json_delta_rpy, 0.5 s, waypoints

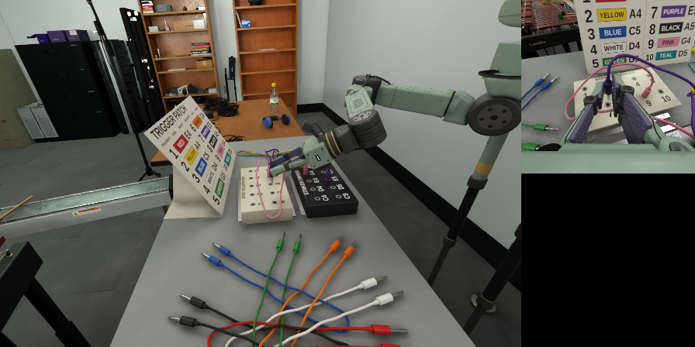R 815 232 127, 88 2 -47, 3 -100 0, 13. Base. Camera 712 815 447, 22 -84 -49, -97 -22 -6

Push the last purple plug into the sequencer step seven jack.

{"arm": {"position": {"x": -0.8, "y": -0.3, "z": -18.3}, "rotation": {"roll": 1.9, "pitch": -0.7, "yaw": -0.8}, "grip": 0.00}, "base": {"forward": 0.2, "left": -0.3, "turn_left": 0.0}}
